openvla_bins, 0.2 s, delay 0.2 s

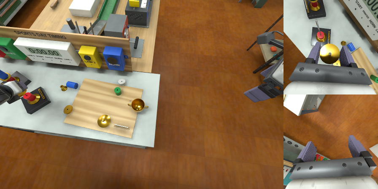R 357 -28 378, -5 36 93, 74 -62 28, 94. L -585 -25 588, -38 -18 90, 82 -53 24, 55. Base. Camera 1626, 0 -42 -91

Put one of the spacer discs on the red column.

128 128 128 128 128 128 255 104 118 134 127 128 126 124 128 128 128
